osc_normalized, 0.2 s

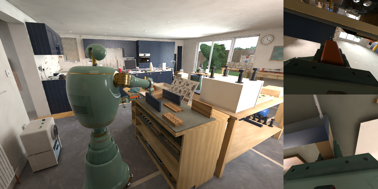R 641 -339 923, 11 -13 -98, 77 64 0, 18. L 491 -162 929, 65 -76 0, 76 65 -3, 42. Base. Camera -759 -628 1431, 91 27 -32, 28 -96 -1

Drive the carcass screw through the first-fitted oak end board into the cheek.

[0.000, 0.000, 0.000, 0.000, 0.000, 0.000, 1.00, 0.000, 0.000, 0.000, 0.000, 0.000, 0.000, 0.42, 0.000, 0.000, 0.000]
